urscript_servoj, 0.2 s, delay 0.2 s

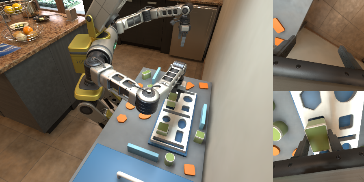R joints 86 41 -90 102 -93 88 -10, 444 -159 91, 0 0 -100, 94 -33 0, 45. L joints 97 41 -80 71 91 -106 31, 535 275 231, 0 0 -100, 0 100 0, 110. Torso joints 355. Base. Camera 266 -842 767, -3 74 -68, 100 4 0
servoj([1.4990, 0.7089, -1.5742, 1.7726, -1.6314, 1.5377, -0.1720]) # right
rq_move(150) # right
servoj([1.6995, 0.7083, -1.4014, 1.2379, 1.5822, -1.8419, 0.5409]) # left
rq_move(0) # left
set_torso([0.355])
set_base([0.000, 0.000, 0.0000])

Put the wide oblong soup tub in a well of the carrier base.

servoj([1.4650, 0.7033, -1.6155, 1.7638, -1.6700, 1.4795, -0.1626]) # right
rq_move(173) # right
servoj([1.6983, 0.7093, -1.4016, 1.2397, 1.5820, -1.8407, 0.5415]) # left
set_base([0.000, 0.000, -0.0002])
